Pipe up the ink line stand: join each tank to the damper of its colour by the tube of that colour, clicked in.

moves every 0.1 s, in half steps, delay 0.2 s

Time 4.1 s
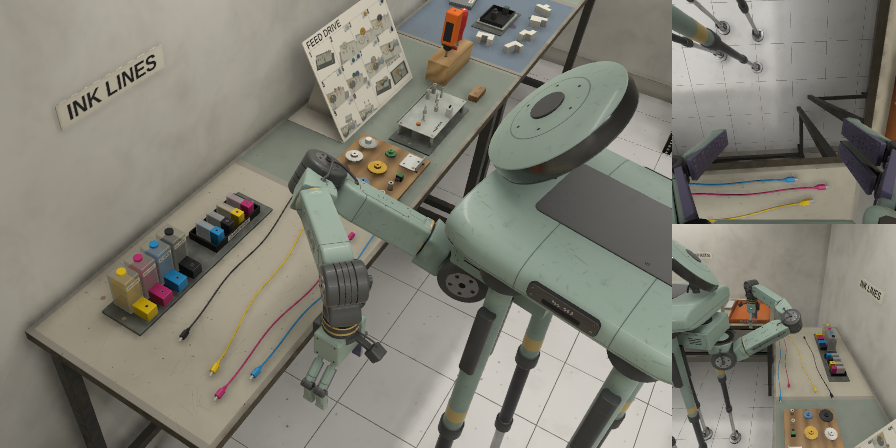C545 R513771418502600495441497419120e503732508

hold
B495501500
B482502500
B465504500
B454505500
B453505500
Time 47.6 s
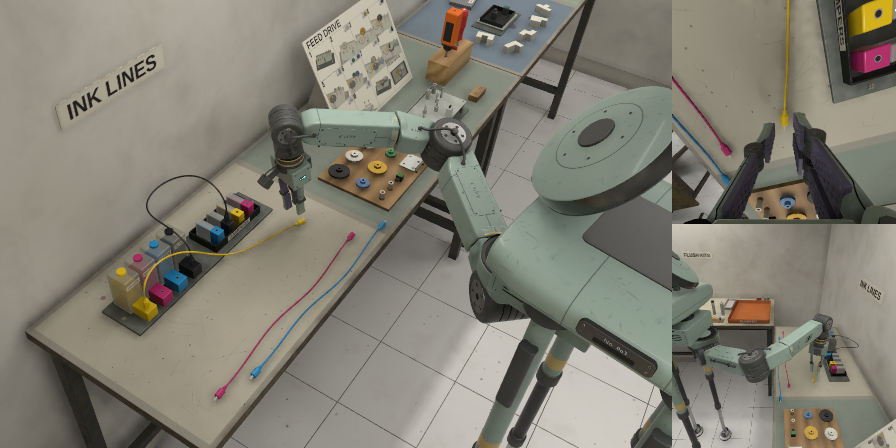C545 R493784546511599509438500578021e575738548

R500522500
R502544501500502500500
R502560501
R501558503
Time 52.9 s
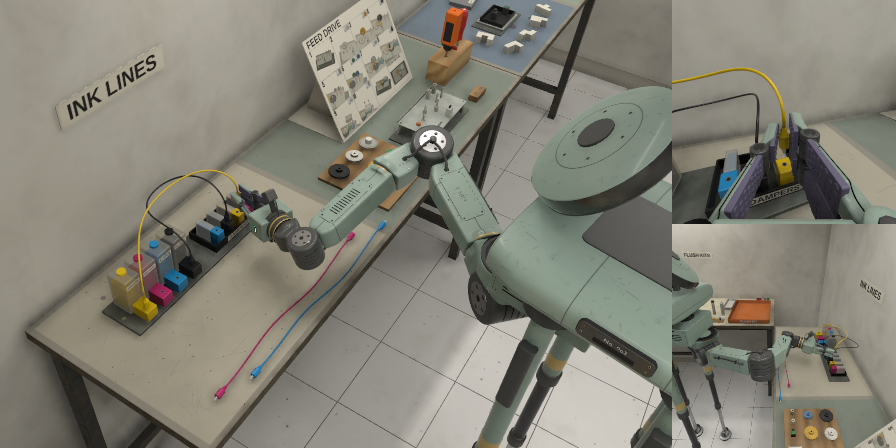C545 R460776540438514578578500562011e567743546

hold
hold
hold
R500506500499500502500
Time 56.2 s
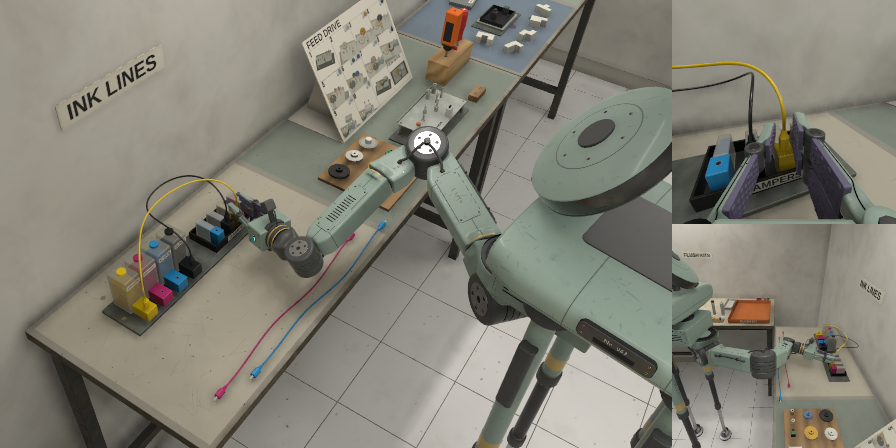C545 R460784541438515577578501563022e565743545

R527482448487536501500e428476457
R521480442483546503500e408464437
R516480439481550507500e406452421
R513480429477550509500e414428402
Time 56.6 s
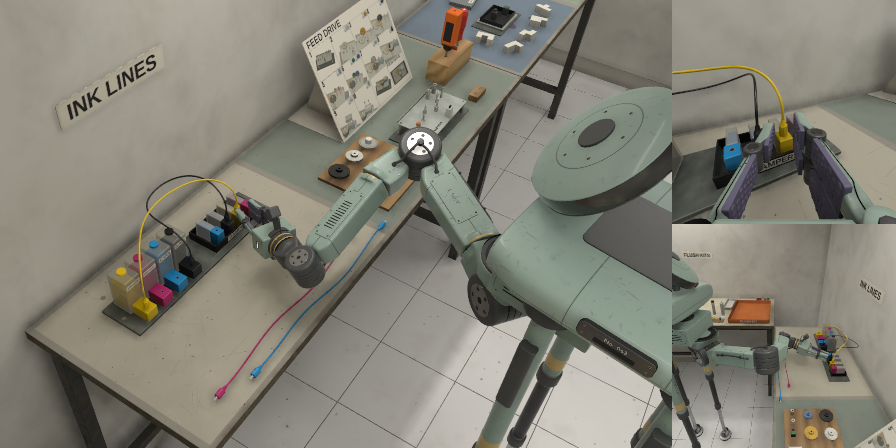C545 R465782534445517582583503555022e557741542

R507478421473546511500e430414392
R504476407468544515500e445424394
R501482400463538516500e459450413
R497488392457532517500e467470430
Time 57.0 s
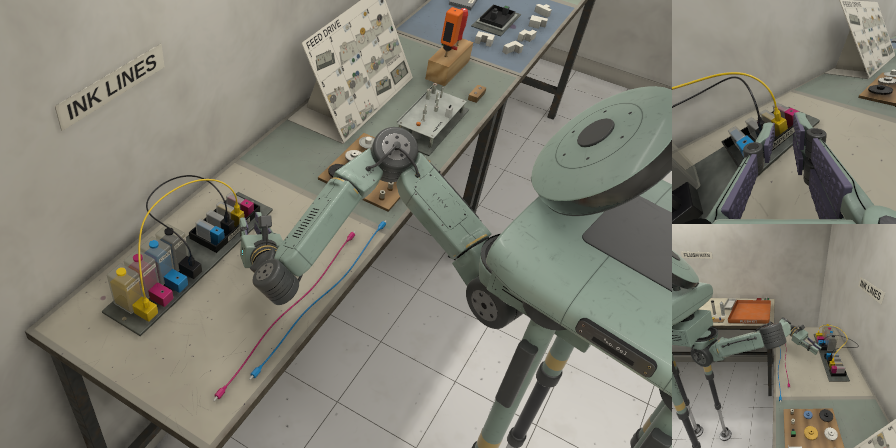C545 R468777518477530593597516519022e540727523

R493490390456526516500e472486448
R491492384453522517500e472502462
R490498388452518514500e475512476
R488502387449516512500
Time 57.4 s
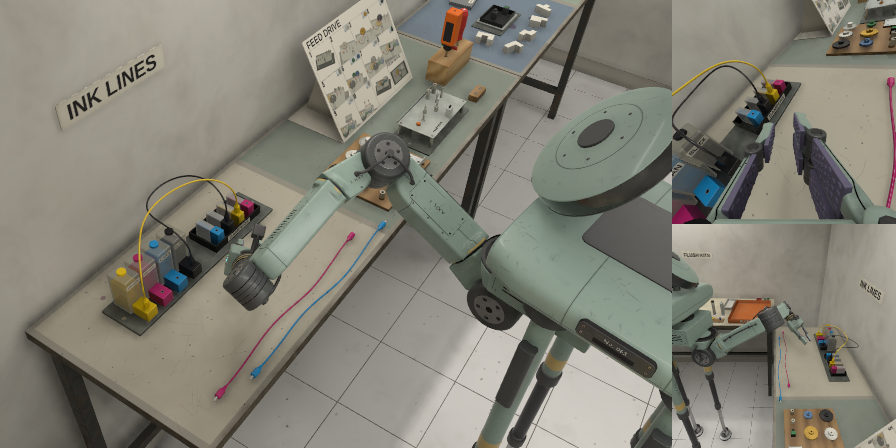C545 R467774497493554584595529490022e533720508

R488504394447512511500
R489506397447508511500
R488508401448508509500
R487510403445506507500
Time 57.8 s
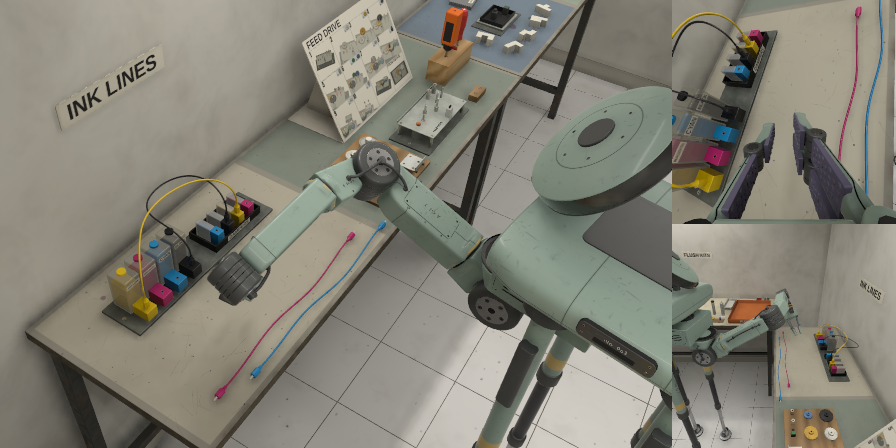C545 R465774473496580560590529468022e528723503

R488514409446504505500
R490516414445504504500e506506516
R489518419446504502500e518482512
R488520420451504501500e519476508
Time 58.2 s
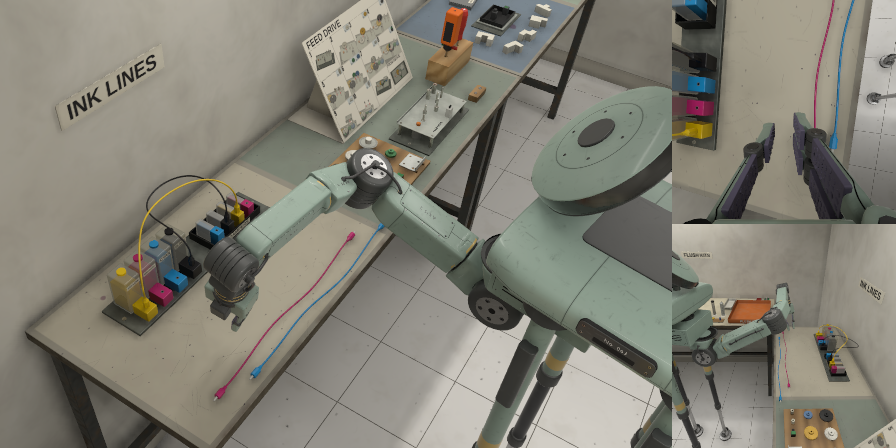C545 R463776453493596527587519454022e525728504

R490526424457502500500e508488503
R492534440471500500500e502492497
R494534465487500501500e500494493
R495524485e500494493
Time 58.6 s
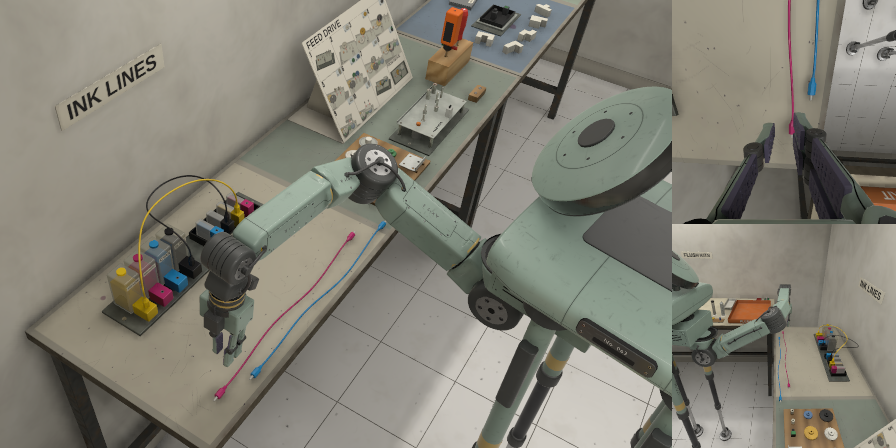C545 R461780435493600493585502447022e528725505

hold
hold
hold
hold
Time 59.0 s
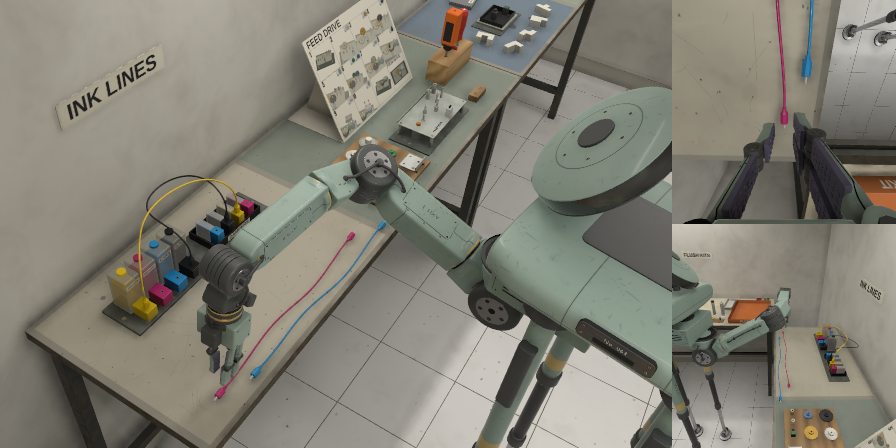C545 R460784430493599488585500447022e527724503

R502522501e502498501
R503544499e501496498
R503558499e501496496
R503558499e499498494
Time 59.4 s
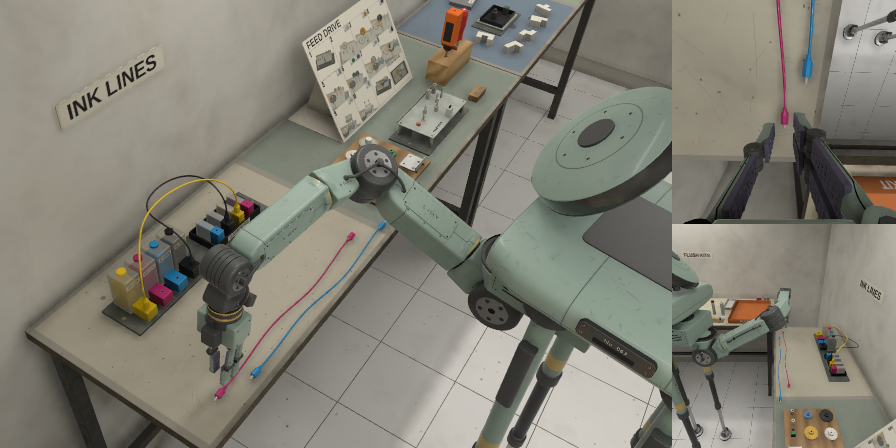C545 R460786431493599488585500447022e528724503

R502544501e498500496
R500526500
R500512500
R500504500
